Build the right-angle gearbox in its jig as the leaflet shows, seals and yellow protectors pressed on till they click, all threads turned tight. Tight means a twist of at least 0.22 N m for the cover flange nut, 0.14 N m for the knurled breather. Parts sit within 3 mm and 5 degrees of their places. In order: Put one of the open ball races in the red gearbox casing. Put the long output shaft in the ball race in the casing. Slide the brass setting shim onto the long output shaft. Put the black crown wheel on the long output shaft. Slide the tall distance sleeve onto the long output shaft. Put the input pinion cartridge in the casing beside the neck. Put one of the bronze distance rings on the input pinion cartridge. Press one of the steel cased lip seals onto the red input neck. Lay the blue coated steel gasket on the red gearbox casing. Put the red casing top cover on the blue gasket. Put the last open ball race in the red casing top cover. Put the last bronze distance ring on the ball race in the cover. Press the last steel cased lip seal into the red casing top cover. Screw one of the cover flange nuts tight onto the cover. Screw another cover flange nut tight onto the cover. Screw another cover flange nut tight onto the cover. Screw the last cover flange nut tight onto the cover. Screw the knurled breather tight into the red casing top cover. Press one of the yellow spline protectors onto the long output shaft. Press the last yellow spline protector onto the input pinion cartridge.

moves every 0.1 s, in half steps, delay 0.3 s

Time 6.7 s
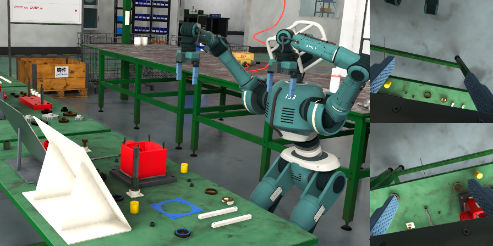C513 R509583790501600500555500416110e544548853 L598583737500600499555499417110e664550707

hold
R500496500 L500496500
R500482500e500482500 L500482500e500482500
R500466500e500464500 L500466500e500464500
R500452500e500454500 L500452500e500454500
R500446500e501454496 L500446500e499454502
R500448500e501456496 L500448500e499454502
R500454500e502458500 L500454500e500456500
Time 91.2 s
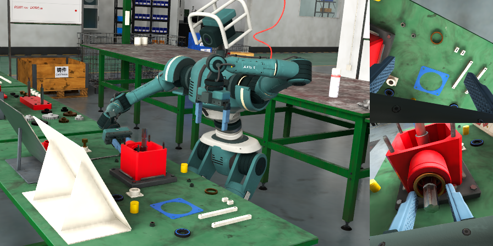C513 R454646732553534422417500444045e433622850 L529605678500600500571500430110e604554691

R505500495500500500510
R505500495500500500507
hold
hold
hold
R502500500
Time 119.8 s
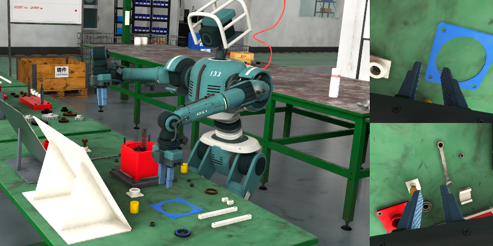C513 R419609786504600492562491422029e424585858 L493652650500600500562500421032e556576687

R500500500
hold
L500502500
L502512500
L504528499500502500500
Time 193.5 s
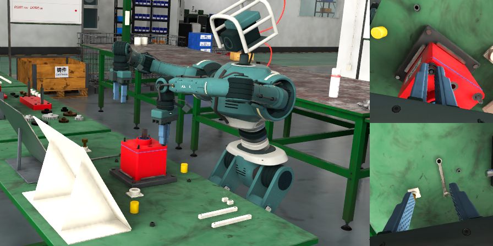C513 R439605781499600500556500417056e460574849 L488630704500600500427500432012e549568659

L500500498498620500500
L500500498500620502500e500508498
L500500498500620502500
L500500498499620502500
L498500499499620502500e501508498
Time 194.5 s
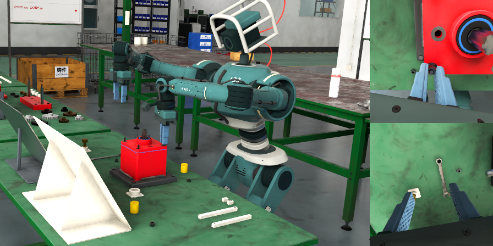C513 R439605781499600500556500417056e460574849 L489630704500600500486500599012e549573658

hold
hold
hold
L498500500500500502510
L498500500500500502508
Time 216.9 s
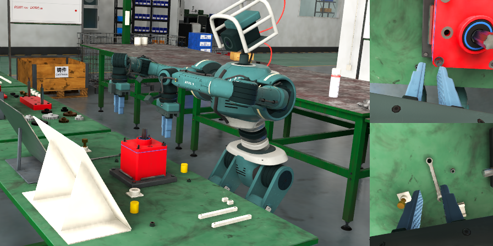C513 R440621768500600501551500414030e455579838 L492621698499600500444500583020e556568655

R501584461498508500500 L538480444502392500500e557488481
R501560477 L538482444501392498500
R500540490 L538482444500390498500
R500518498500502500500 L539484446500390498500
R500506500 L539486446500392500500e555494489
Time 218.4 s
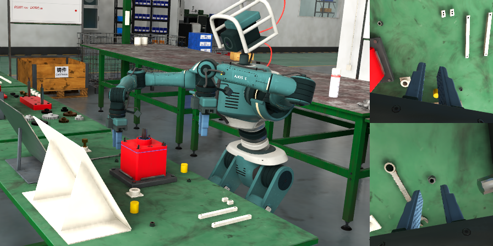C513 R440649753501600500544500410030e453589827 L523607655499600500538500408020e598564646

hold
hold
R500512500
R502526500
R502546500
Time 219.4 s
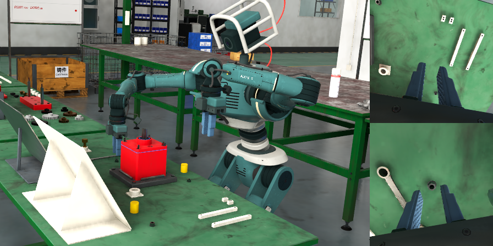C513 R441659753501600500544500410030e453593826 L525606652500600500556500417020e599564647

hold
R500500500
R500500500500500500470
hold
hold
hold
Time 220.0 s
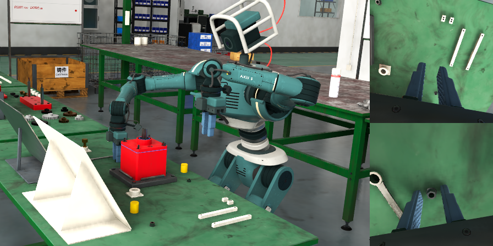C513 R441663753500600500544500410030e453594826 L525606652500600500556500417020e599564647

hold
hold
R500498500
R500486500
R500468500500496500500e499480504
R503436503500488500500e498466511
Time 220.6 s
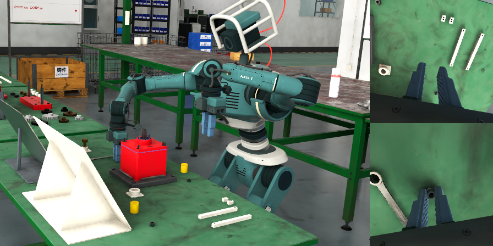C513 R441663753500600500544500410012e453594826 L525606652500600500556500417020e599564647

R507408504500480500500e498460511
R513390487500474500500e497456495
R518386461500470498500e495452468 Le500496502
R521398431500468498500
R524412408500468500500
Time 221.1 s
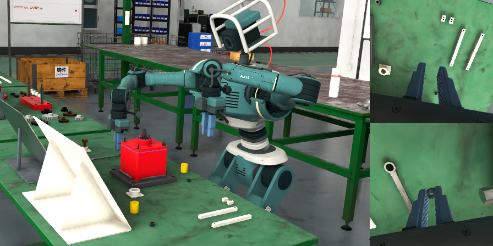C513 R442644753499600500555500417012e453586827 L525606652500600500556500417020e599563646

R526428393500468502500
R525442387500470502500
R521454388500472500500
R520468399500474500500
R516486427498480500500
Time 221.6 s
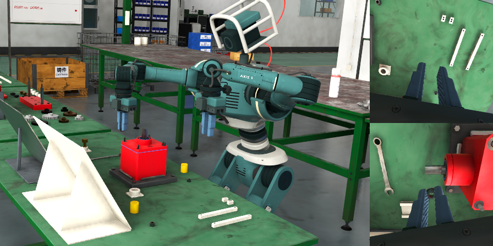C513 R449622729500600500577500436012e453576804 L525606652500600500556500417020e599563647

R510500453498488500500
R501504479 L500500502
hold
hold
hold
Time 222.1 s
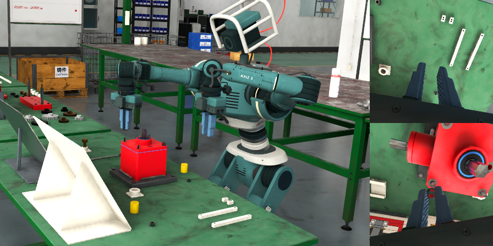C513 R453618712501600500586500448012e459574786 L525606652500600500556500417020e599563647

hold
R500514500
R500528500502500500500
R500536500
R500534498
R502530500
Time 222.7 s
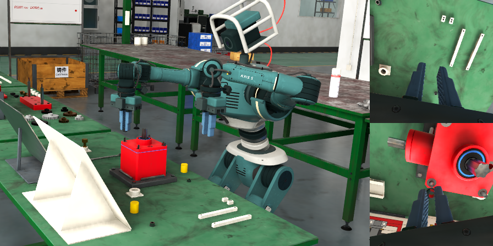C513 R452621712501600501586500448012e458575786 L525606652500600500556500417020e599563647

R500522500500506500500
R500512500500546500500
R500504500500590500500
R500504500500612500500
R500504500502616500500
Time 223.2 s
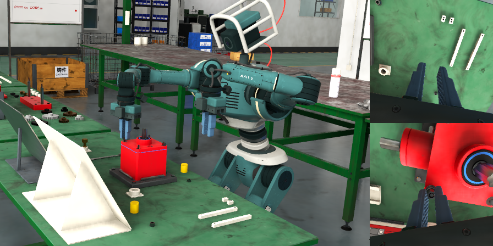C513 R453628712501600501578500438012e458579786 L525606652500600500556500417020e600563647

R500504500502616500500
R500504500502616501500
R498502500502618501500e502490500
R498502500502618500500
R499502502500618500500
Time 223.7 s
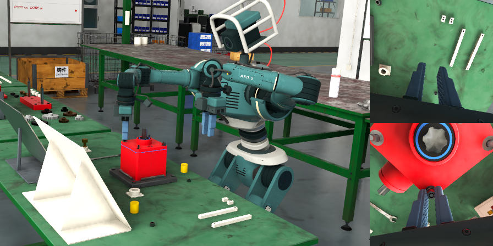C513 R453628711501600501486501401012e458578786 L525606652500600500556500417020e599563647

R499502502502616500500
R499502502502616500500
R499502502502616501500
R499502502502618500500
R499502502502618500500
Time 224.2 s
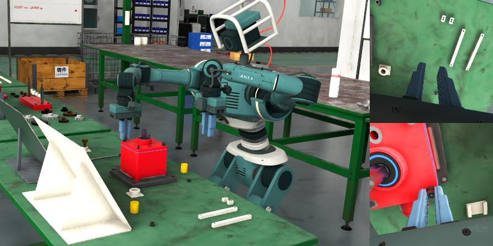C513 R453628711501600500407501464012e458577786 L525606652500600500556500417020e599563647

R499502502502616500500
R499502502502616500500
R500502502502618500500
R500502502502616500500
R500502502502616500500
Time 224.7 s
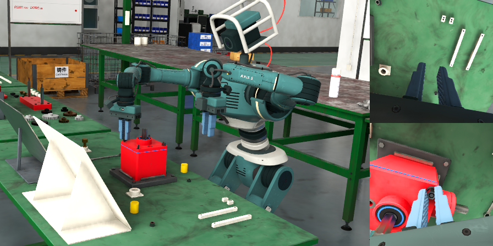C513 R452628711501600500423501564012e458576786 L525606652500600500556500417020e599563647

R500502502502616500500
R500502502502616500500
R500502502502616500500e502488500
R500502502502616500500
R500502502502618500500
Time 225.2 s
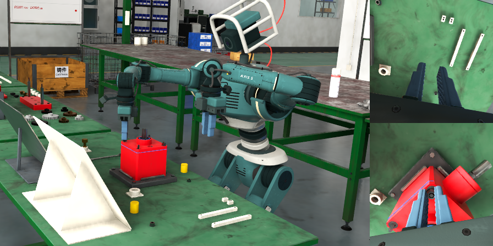C513 R452628712501600500518500598012e458575786 L525606652500600500556500417020e599563647

R500502502502618500500
R500502502502610500500
R500502502502570500500
hold
hold
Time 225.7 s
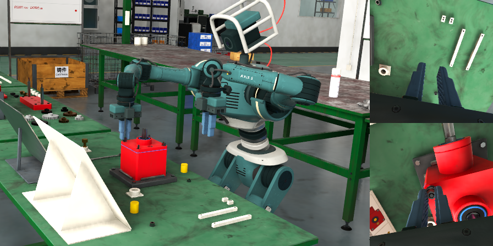C513 R452628712500600500594500534012e459573787 L525606652500600500556500417020e599563647

hold
R500502500502500500510
R500502500502500500508
R500500500
hold
R500498500500474498500
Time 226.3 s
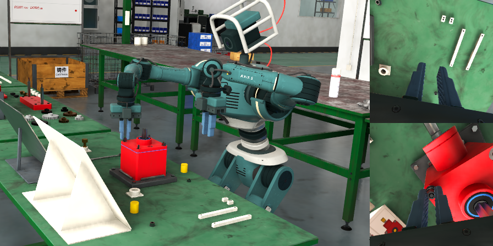C513 R452628712500600501597500523019e459573786 L525606652500600500556500417020e599563647

R500498498500428498500
R500500498500394500500
R502500500498382500500
R502500500498380500500
R500500500500380500500
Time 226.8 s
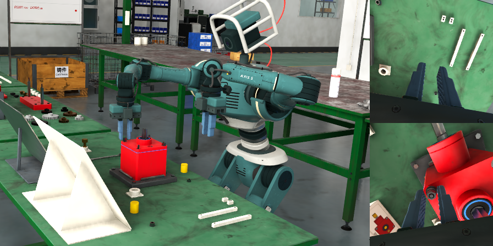C513 R452628712501600501585498553020e459573786 L525606652500600500556500417020e599563647

R500500500500380500500
R500500500500380498500
R500500500500378498500
R500500500500380500500
R500500500498380500500
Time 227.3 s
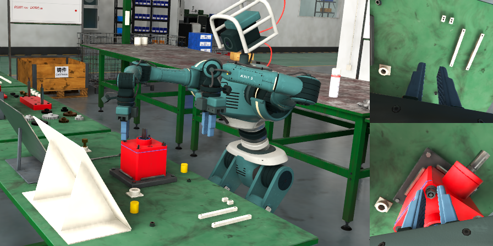C513 R452628712501600501492499600020e458575786 L525606652500600500556500417020e599563647

R500500500500380500500
R500500500500380500500
R500500500500380498500
R500500500500380498500
R500500500500380500500
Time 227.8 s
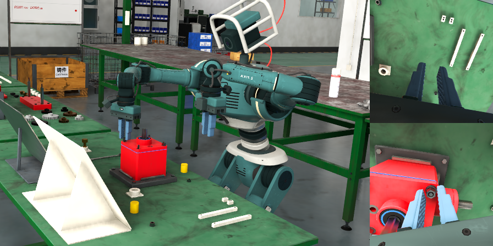C513 R452628712500600501408500539020e458577786 L525606652500600500556500417020e599563647

R500500500498380500500
R500500500500380498500
R498500500500380498500
R500500500500380500500
R500500500498380500500
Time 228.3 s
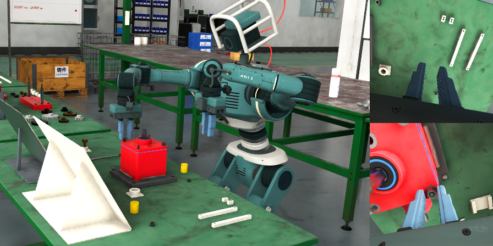C513 R452628712500600501423501436020e458578786 L525606652500600500556500417020e599563647

R500500500500380498500
R500500500500380500500
R502502500500380500500
R500502500500406500500
R500500500500452500500
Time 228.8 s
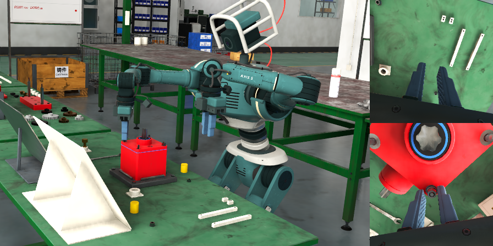C513 R452628712501600501521501402020e458579786 L525606652500600500556500417020e599563647

hold
hold
hold
R498500500500500500480
hold
